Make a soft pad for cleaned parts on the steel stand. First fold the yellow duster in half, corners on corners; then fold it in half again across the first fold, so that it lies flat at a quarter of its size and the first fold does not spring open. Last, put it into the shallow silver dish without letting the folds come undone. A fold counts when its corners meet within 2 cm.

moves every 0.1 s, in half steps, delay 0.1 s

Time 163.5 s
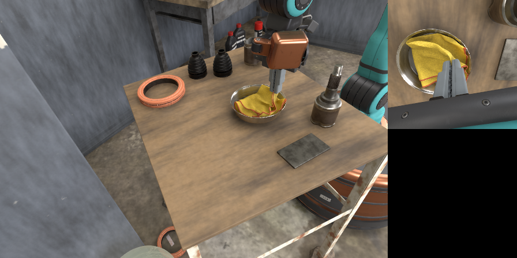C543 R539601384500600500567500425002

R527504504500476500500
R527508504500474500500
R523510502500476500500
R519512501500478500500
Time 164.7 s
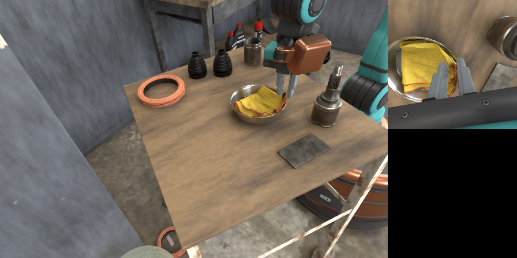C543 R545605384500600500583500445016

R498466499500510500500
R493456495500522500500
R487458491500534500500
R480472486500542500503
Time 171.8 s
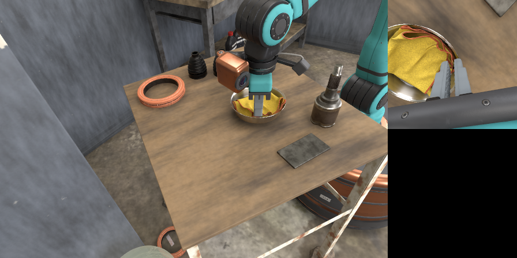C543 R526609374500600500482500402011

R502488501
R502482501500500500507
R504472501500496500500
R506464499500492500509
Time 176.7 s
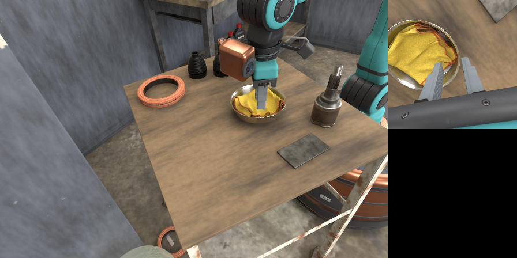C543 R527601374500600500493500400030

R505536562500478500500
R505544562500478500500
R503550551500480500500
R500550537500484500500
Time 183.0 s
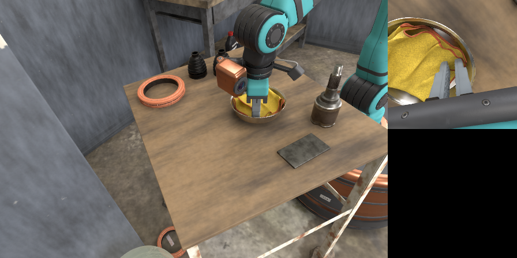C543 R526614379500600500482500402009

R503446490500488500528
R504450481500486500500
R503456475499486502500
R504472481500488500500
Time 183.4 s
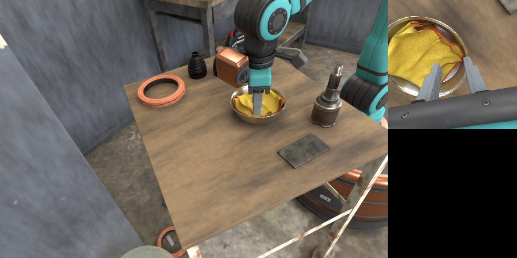C543 R526607377500600500487500401036

hold
R502492497
hold
hold
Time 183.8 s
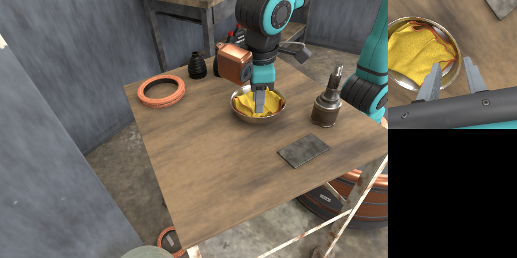C543 R526604374500600500492500400036

hold
R503460512499488512516
R507426522498476520526
R511400533498468530500
R514400535496468534510
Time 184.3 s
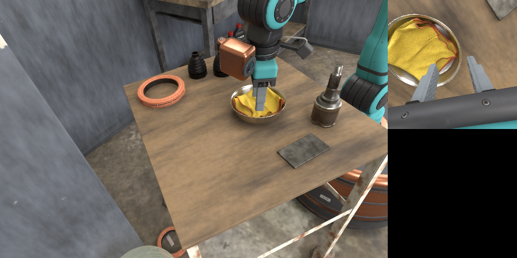C543 R526599376496600500497500400057

R514414535495470538500
R516426533490474542504
R516434533489476543500
R518436533487478545505
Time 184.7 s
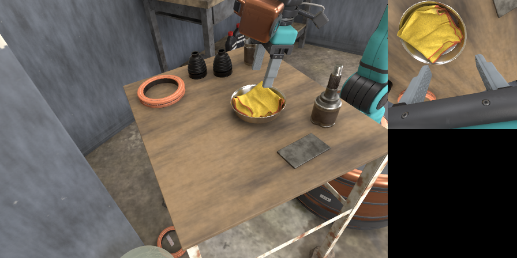C543 R528585381477597495515498401071

R518440533486478547500
R520438534486478547505
R520440534486478547500
R520438534486478547504
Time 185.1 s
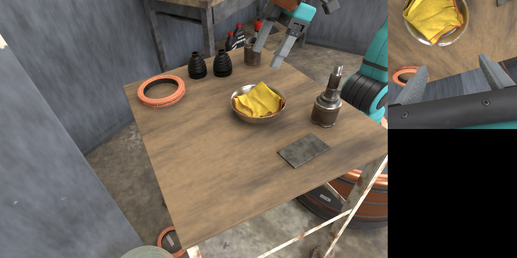C543 R531576386455588484527496404081

R519438536488478548500
R518442533487478545500
R514458525491484533500
R510474514
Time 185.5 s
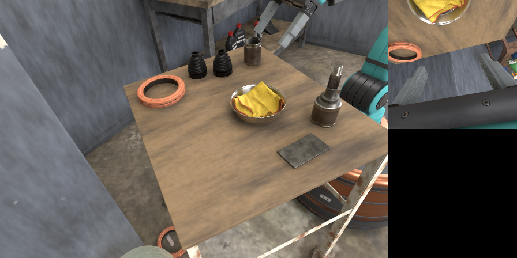C543 R533567391438573472540498408085

hold
hold
hold
hold
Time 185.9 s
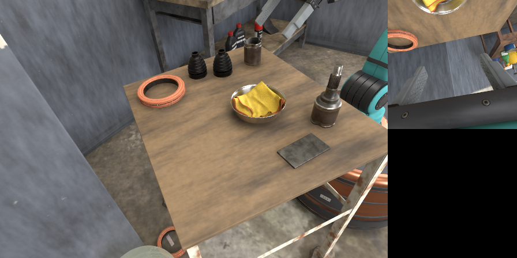C543 R534564393433567468543500410085

hold
hold
R501500498
hold
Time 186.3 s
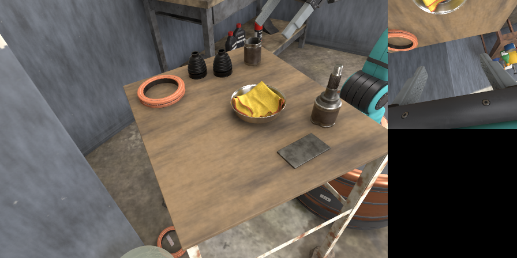C543 R534564393433567468543500410085

hold
hold
hold
hold
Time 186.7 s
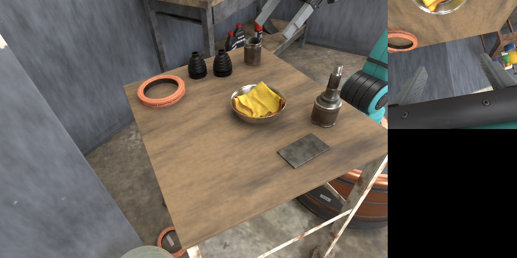C543 R534564393433567468543500410085

done
